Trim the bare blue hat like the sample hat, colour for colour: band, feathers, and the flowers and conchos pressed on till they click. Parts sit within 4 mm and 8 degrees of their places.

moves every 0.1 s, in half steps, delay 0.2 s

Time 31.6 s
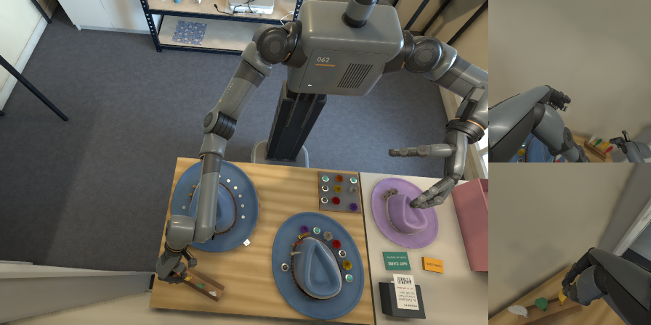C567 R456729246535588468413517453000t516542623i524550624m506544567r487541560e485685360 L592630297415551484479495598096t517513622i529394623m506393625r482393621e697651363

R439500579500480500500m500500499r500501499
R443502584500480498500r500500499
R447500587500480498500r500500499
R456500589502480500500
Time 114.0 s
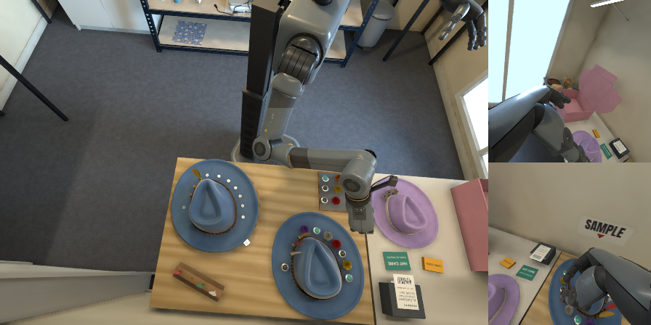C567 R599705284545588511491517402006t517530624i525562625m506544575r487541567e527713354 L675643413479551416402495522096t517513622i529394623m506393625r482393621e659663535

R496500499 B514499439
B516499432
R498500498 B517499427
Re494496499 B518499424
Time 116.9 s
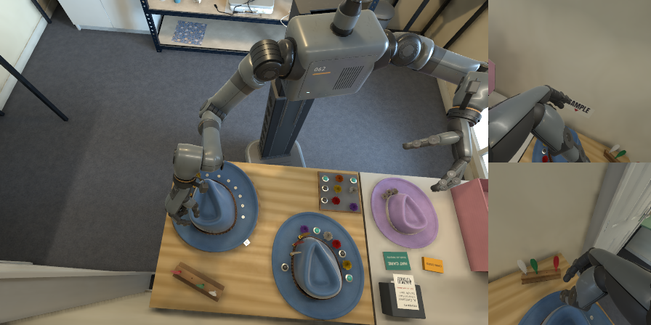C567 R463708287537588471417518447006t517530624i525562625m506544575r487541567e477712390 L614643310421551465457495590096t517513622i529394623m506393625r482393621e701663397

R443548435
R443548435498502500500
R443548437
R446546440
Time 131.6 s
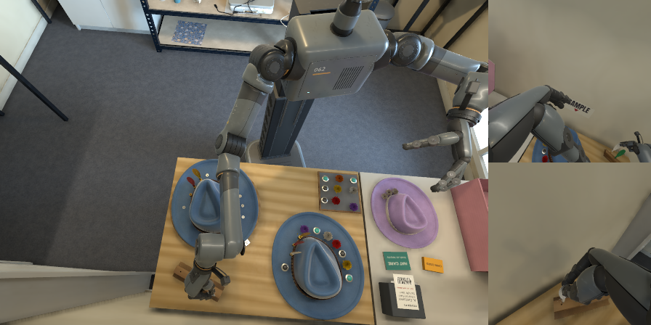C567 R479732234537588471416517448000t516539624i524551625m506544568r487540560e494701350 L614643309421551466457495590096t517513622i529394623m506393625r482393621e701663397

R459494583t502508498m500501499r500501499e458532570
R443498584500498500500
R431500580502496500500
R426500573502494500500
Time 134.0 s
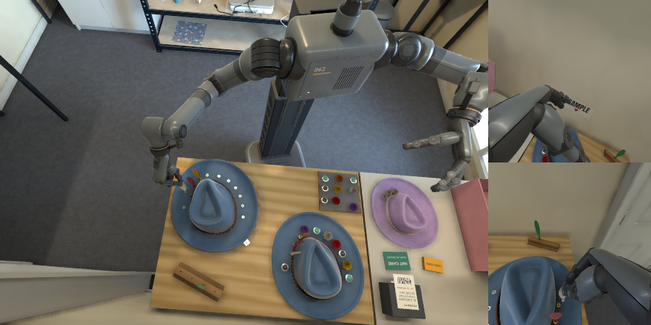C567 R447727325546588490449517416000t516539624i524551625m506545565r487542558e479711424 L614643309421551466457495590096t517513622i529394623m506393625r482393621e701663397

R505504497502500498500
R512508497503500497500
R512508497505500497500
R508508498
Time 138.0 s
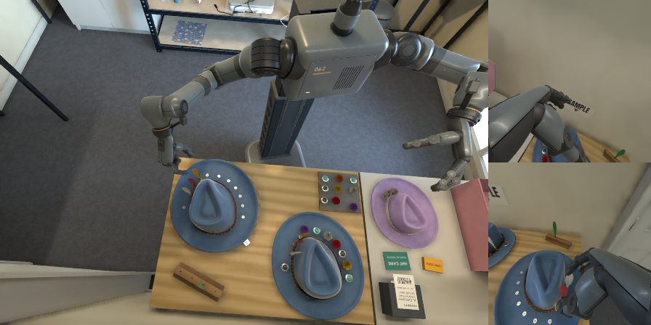C567 R455714339548588502464521409031t516514623i526579625m506544575r487540566e478707431 L614643310421551466457495590096t517513622i529394623m506393625r482393621e701663397

hold
hold
B496500504
B487500514
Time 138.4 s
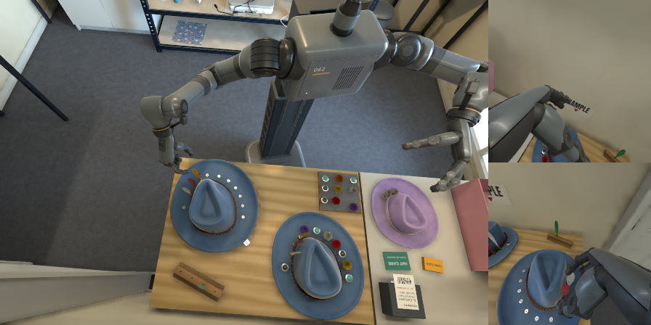C567 R455714339549587502465522409032t516513623i526579625m506544575r487540566e478707431 L614643309421551466457495590096t517513622i529394623m506393625r482393621e701663397

B474499530
R500496508 L501496512 B461498545
B451497555
R503496512 B444497561
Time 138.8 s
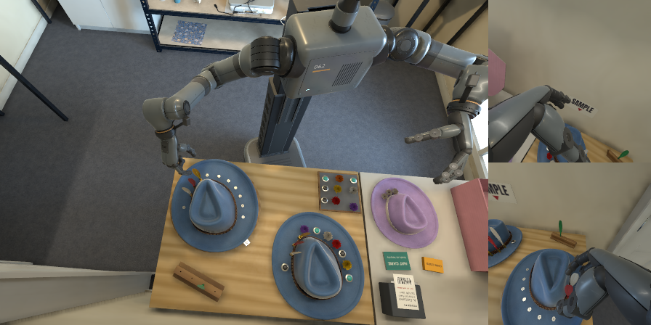C567 R460714338548587507472523407032t516513623i526579625m506544575r487540566e476707433 L621644321424551460450495587096t517513622i529394623m506393625r482393621e701663418

L500496508 B439496565
B438496567
B440496564
B445497558
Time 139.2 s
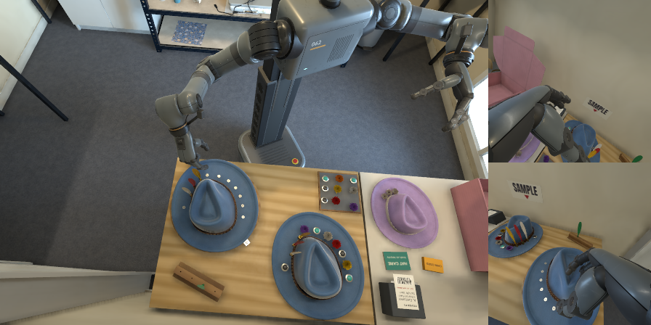C567 R474714345546587516491522403032t516513623i526579625m506544575r487540566e470707439 L635643360434551445434495575096t517513622i529394623m506393625r482393621e694663469

B452497550
R499500496 L499502494 B462498540
B474499527
B487499512
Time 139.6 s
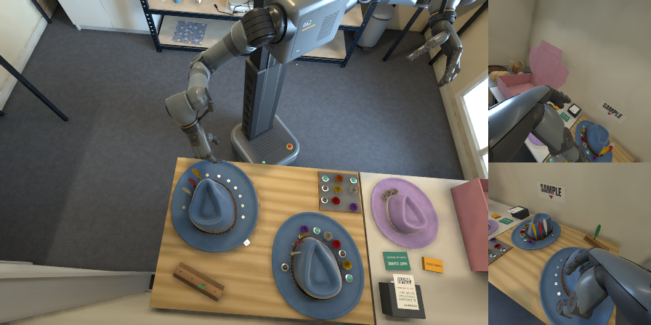C567 R483713351543587523507522403032t516513623i526579625m506544575r487540566e464707443 L639642393444551435423496563096t517513622i529394623m506393625r482393621e681663508

R500504492 L503504485
hold
hold
hold
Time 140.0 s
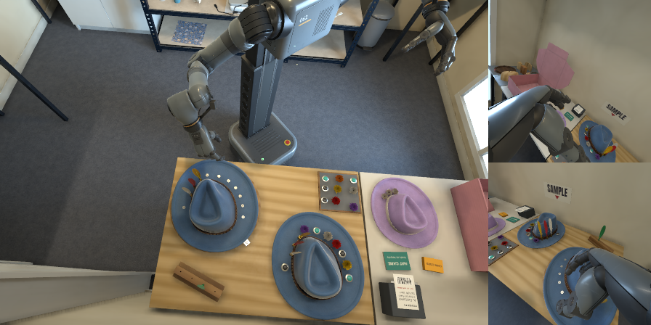C567 R483714351542587524509522403032t516513623i526579625m506544575r487540566e463707444 L639643395445551434422495562096t517513622i529394623m506393625r482393621e678663513

hold
hold
L500500500
hold
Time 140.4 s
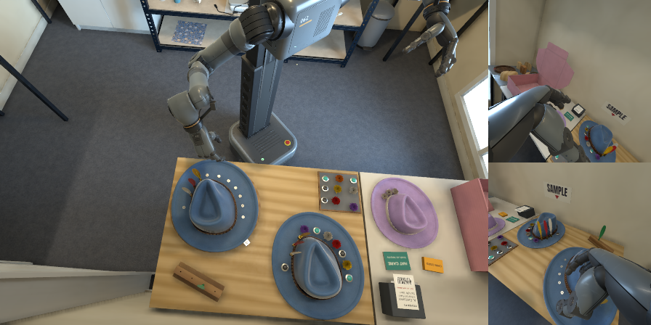C567 R483714352543587524509522403032t516513623i526579625m506544575r487540566e463707444 L639643396445551434422495562096t517513622i529394623m506393625r482393621e678663513

hold
R504502501t500501500i500499500
R522510499500496500500t500506500i499495500
R544520495498492498500
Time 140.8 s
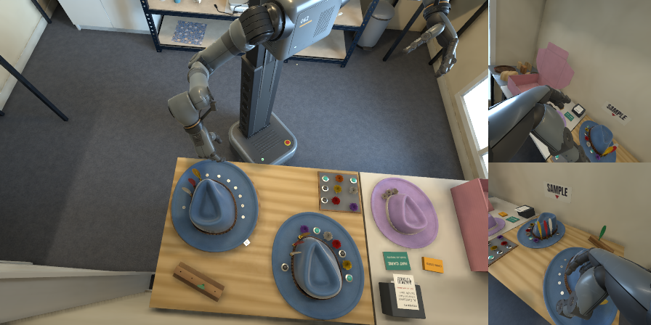C567 R484714351542587524509522403031t516514623i526579625m506544575r487540566e463707444 L639643395445551434422495562096t517513622i529394623m506393625r482393621e678663513

R563528490498488498500t500501500i500498500
R576534490500486498500t501504500i500496500m500500499
R579536489497488497500t500501500i500498500m500500501
R578536489497488497500t501502500i500497500m500499500
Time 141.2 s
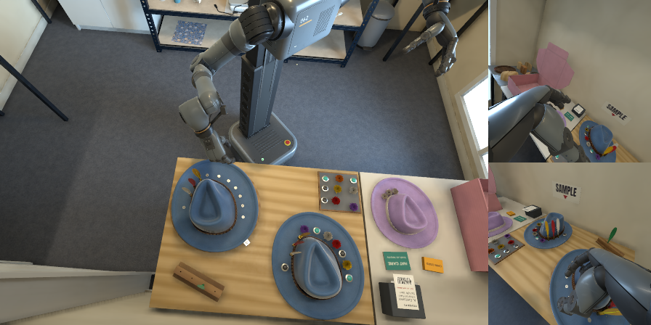C567 R494719350541587526516521404025t516518623i526575625m506544575r487540566e465709443 L639643396445551434422495562096t517513622i529394623m506393625r482393621e678663513

R576534492498486498500t500501500i500501500m500500501
R576534490498486498500t499500500i500501500
R578536489498486498500t499500500
R578536489497486497500
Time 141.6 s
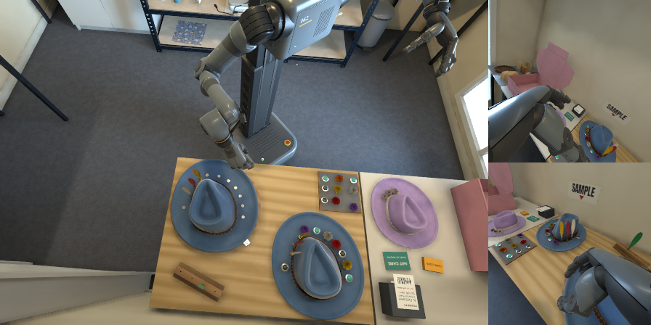C567 R514728348540587529528519406022t517520624i526573625m506544575r487540566e469713439 L639643396445551434422495562096t517513622i529394623m506393625r482393621e678663513

R578534489497488497500
R576534492498488498500t501500500
R576536492498488498500
R576536490497486497500
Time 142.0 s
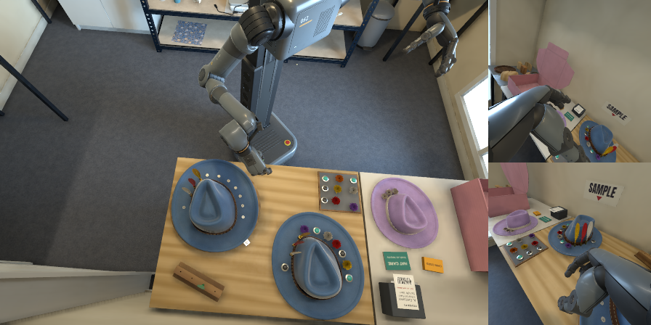C567 R529735346538587532536518409022t516520624i526573625m506544575r487540566e472715435 L639643396445551434422495562096t517513622i529394623m506393625r482393621e678663513

R578534489497486497500
R578534489498488498500
R578536489498488498500
R578536489497486497500
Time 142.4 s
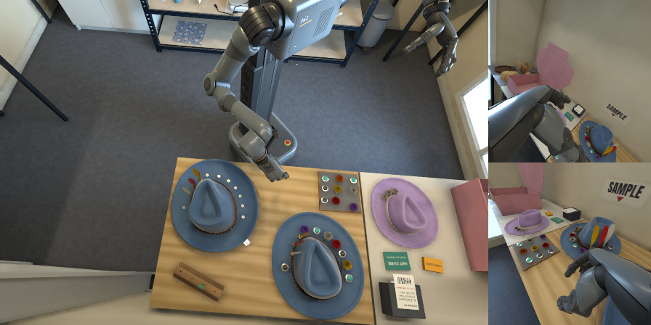C567 R548744343536587535547516413022t517520624i526573625m506544575r487540566e480719426 L639643396445551434422495562096t517513622i529394623m506393625r482393621e678663513

R576534490497486497500
R576534490498488498500
R578536489498488498500
R578534489497486497500
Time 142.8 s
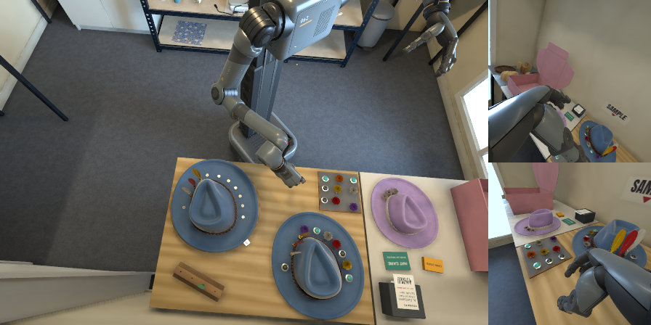C567 R565752341533586538556514418022t517520624i526573625m506544575r487540566e488721418 L639643396445551434422495562096t517513622i529394623m506393625r482393621e678663513

R576534490497486497500
R576534490498488498500
R576534490498488498500
R572532491497488497500
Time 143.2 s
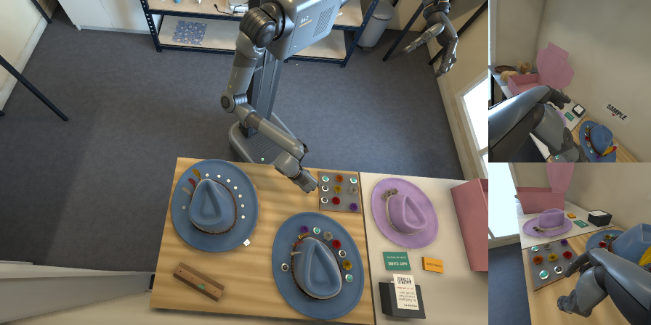C567 R582760339531586540565512425022t517520624i526573625m506544575r487540566e499722410 L639643396445551434422495562096t517513622i529394623m506393625r482393621e678663513

R556526492497492497500
R538518496498494498500
R518508500
hold
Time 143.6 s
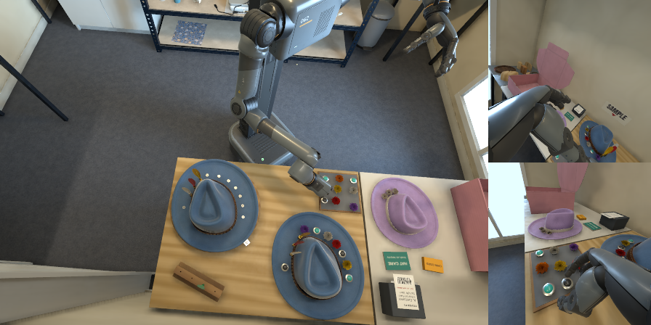C567 R594765338529586541570510429022t517520624i526573625m506544575r487540566e506721405 L639643396445551434422495562096t517513622i529394623m506393625r482393621e678663513

R500500500
hold
R500500502
R507506513
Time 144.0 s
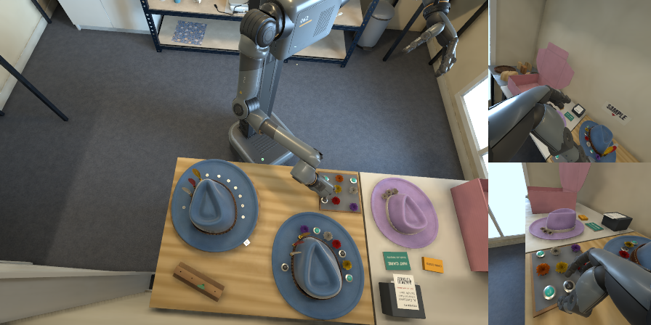C567 R596766338529587541571509430022t517520624i526573625m506544575r487540566e508721405 L639643396445551434422495562096t517513622i529394623m506393625r482393621e678663513

R514512526
R516516527
R513518524
R510522516
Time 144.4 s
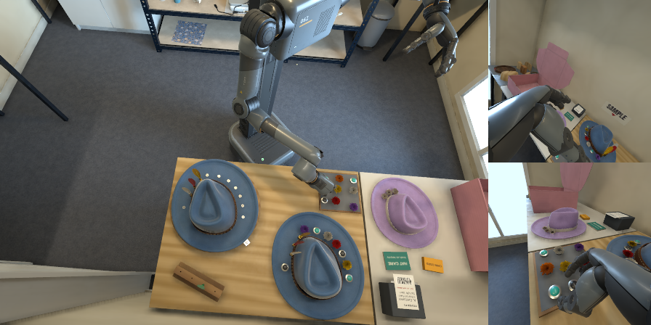C567 R598768342529587541571509430022t517520624i526573625m506544575r487540566e509722407 L639643396445551434422495562096t517513622i529394623m506393625r482393621e678663513

R506522511
R504522507
R503518505
R502510502
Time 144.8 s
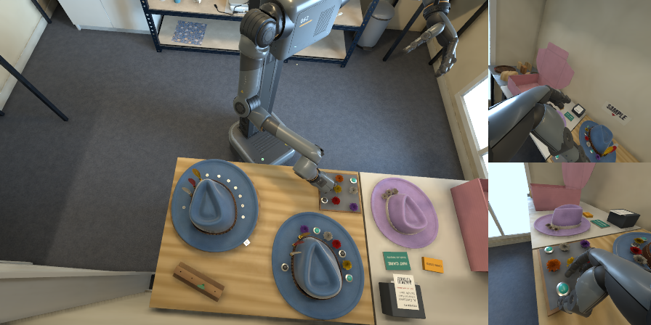C567 R600773345529587541571510430022t517520624i526573625m506544575r487540566e510723409 L639643396445551434422495562096t517513622i529394623m506393625r482393621e678663513

hold
hold
R498500500t500503500i500497500
Rt500505500i500495500
hold
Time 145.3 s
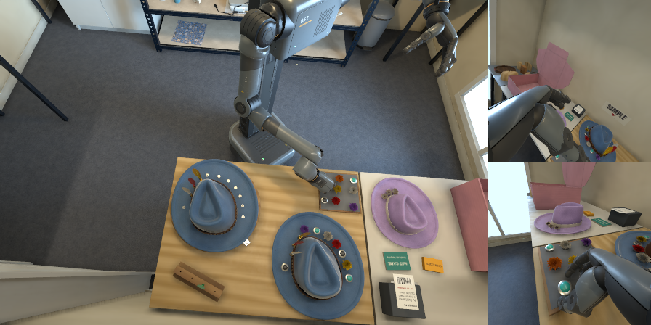C567 R600774345529587541571509430022t517520624i526573625m506544575r487540566e510723409 L639643396445551434422495562096t517513622i529394623m506393625r482393621e678663513

R500500500t500504500i500495500
Rt500504500i500495500
Rt500501500i500495500
Rt500503499i500497499m500500499
Rt500504499i500496499m500500497r500500497
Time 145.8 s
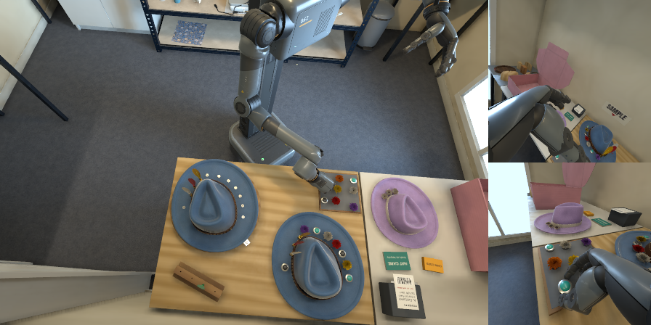C567 R600774345529587541571509430015t517524624i525567625m506544575r487540566e510723409 L639643396445551434422495562096t517513622i529394623m506393625r482393621e678663513

Rt500507499i499495499
Rm500500497r500500497
Rm500500497r500500497
hold
Rt501505499m500500497r500501498
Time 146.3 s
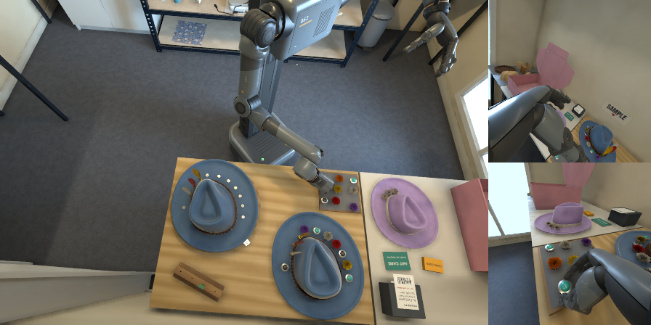C567 R600774345529587541571509430014t516525624i525567625m506544572r487540563e510723409 L639643396445551434422495562096t517513622i529394623m506393625r482393621e678663513

R500496500
R500478500
R498458500500502500500
R487448499500508500500e490504510
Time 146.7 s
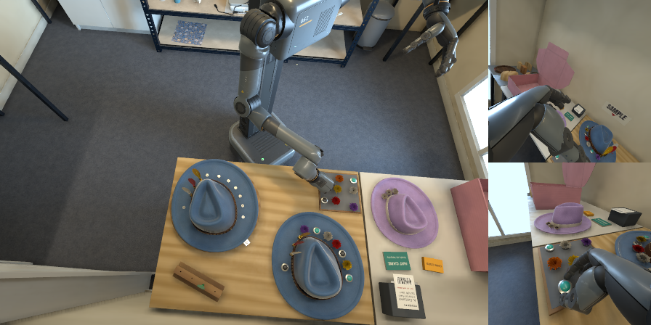C567 R600773345529587541571510430014t516525624i525567625m506544569r487541561e510723409 L639643396445551434422495562096t517513622i529394623m506393625r482393621e678663513

R473450500500514500500e484506522
R455466500500524500500
R438484497500532500500
R430494497500534500500
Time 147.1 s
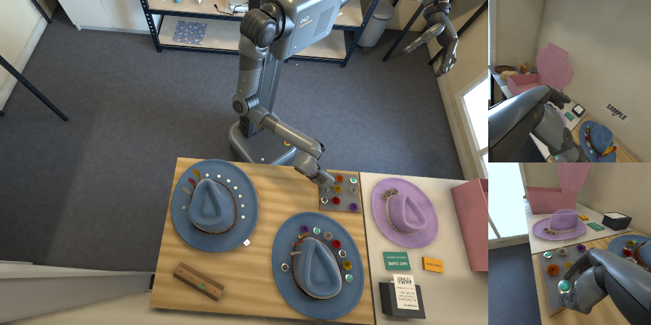C567 R596763345532587538565509424014t516525624i525567625m506544568r487541561e505724414 L639643396445551434422495562096t517513622i529394623m506393625r482393621e678663513

R432496496500536500500
R432498496500538500500
R432498496502536500500
R432496496500536500500
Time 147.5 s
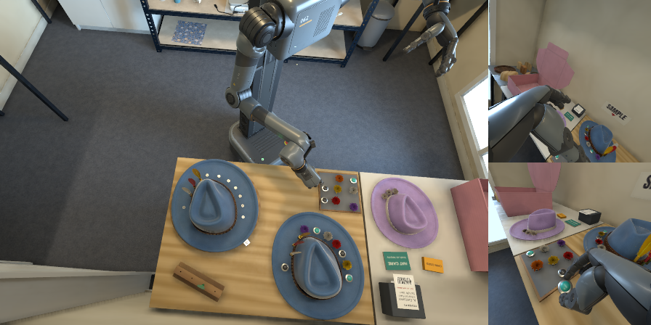C567 R581761343541587528542509410014t516525624i525567625m506544568r487541561e499726427 L639643396445551434422495562096t517513622i529394623m506393625r482393621e678663513

R432494496500536500500
R432496496500536500500e479496543
R432498496500538502500e471492537
R432496496500538500500e468490533
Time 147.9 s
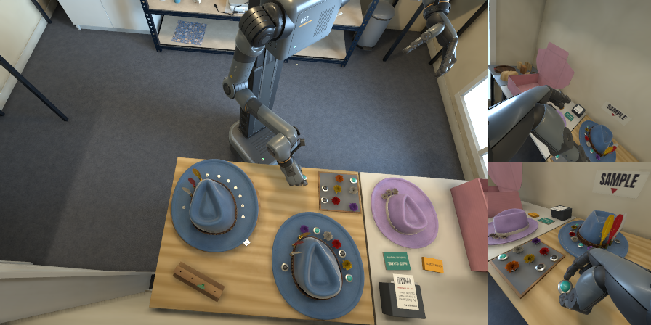C567 R566760342548586516515509402014t516525624i525567625m506544568r487541561e495726438 L639643396445551434422495562096t517513622i529394623m506393625r482393621e678663513

R434496496500536500500e479490535
R434496498500536500500e489492535
R434496498500536500500e484492530
R432498498500536500500e483490526
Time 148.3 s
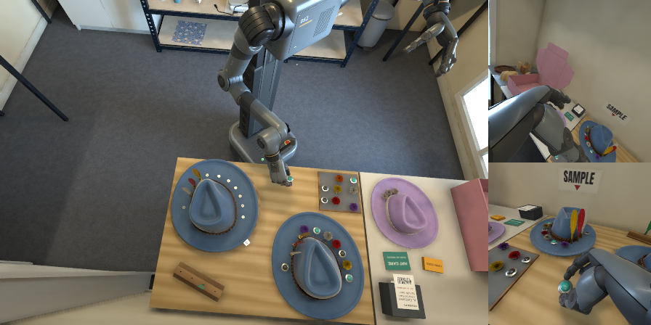C567 R553760341550587503490510401014t516525624i525567625m506544568r487541561e491725444 L639643396445551434422495562096t517513622i529394623m506393625r482393621e678663513

R432496496500536500500t502505499i499494498e482488522
R434496496500538500500e486490519
R434496498500538502500e485490516
R435498502500536502500e487490517
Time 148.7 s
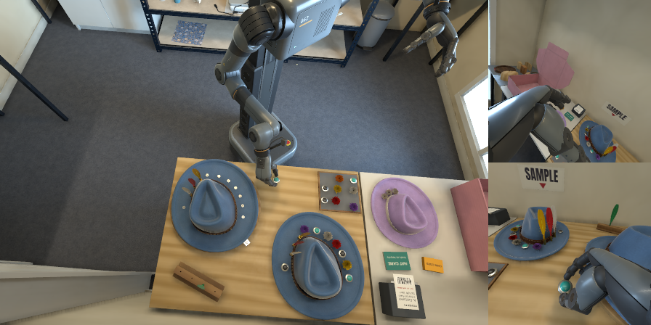C567 R536758339549586488460510409014t517525624i525566625m506544568r487541561e487722451 L639643396445551434422495562096t517513622i529394623m506393625r482393621e678663513

R438498505500536500500e485490516
R439498509500536500500e496494521
R439498513500536500500e496494521
R441500519500538500500e493490522
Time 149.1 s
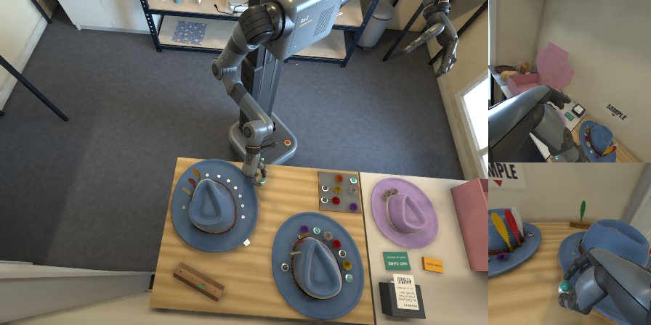C567 R521758339543587475436509424014t517525624i525566625m506544568r487541561e484720456 L639643396445551434422495562096t517513622i529394623m506393625r482393621e678663513

R443500522500538500500e488488521
R444502526500536500500e488486521
R443502531500536500500e484484522
R446502532500538500500e486486519
